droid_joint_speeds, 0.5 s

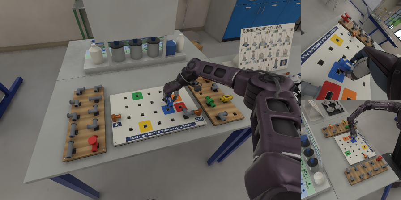R joints 82 48 -100 66 129 -60 -78, 544 -229 69, 0 0 -100, 16 99 0, 12, tips 13 21 105, 13 54 106, 6 37 58, -8 34 51, -18 34 46. Torso joints 645. Base. Head -15 47. Camera 128 -23 568, 65 -17 -74, -25 -97 0

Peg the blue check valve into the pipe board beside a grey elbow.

[-0.08, -0.11, 0.06, -0.22, 0.04, -0.21, -0.31, 1.00, 0.000, 0.000, 0.000, 0.000, 0.000, 0.000, 0.000, 0.000, 0.000, 0.000, 0.000, 0.000, 0.000, 0.000, 0.000, 0.000, 0.000, 0.000, 0.000, 0.00, 0.00]
